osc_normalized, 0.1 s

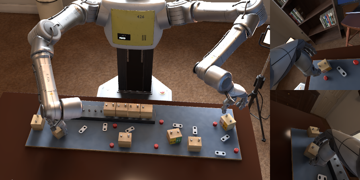R 674 -272 46, 0 0 -100, -63 -78 0, 60, tips 12 13 134, 26 89 136, 7 89 135, -11 43 71. L 576 453 126, 0 0 -100, 49 -87 0, 60, tips 12 -13 134, 25 -89 135, 7 -89 135, -11 -44 71. Base. Camera 1442 102 1116, -69 -5 -72, -7 100 1

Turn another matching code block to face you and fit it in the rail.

[0.001, -0.001, -0.003, 0.000, 0.000, 0.000, -0.15, 0.000, 0.006, 0.000, -0.003, -0.007, 0.000, 0.000, -0.006, 0.000, 0.000, 0.000, 0.000, 0.000, 0.000, 0.000, 0.000, 0.000, 0.000, -0.15, 0.000, 0.000, 0.000, 0.000, 0.000, 0.000, 0.000, 0.000, 0.000, 0.000, 0.000, 0.000, 0.000, 0.000, 0.000]
